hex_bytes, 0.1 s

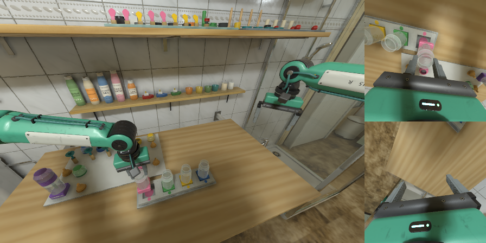R 376 292 427, 0 100 0, -87 0 49, 110. L -173 443 291, 2 100 5, -95 3 -32, 40. Base. Camera 1459, 0 55 83, 100 0 0

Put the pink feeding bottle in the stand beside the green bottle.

8008008008008008000008217EB82480A80780EBB9800800800
